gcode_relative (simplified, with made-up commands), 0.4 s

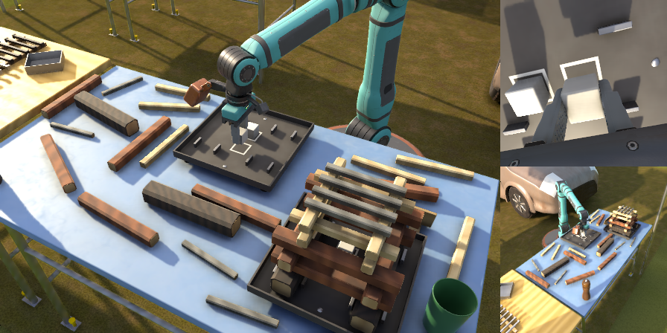R 570 -304 74, 0 0 -100, 100 -7 0, 34. Base. Camera 1443 125 849, -67 -31 -68, -41 91 -1

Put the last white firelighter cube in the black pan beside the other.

G91 G1 X0.4 Y-0.1 Z-22.4 A0.0 B0.0 C0.0 S29.1
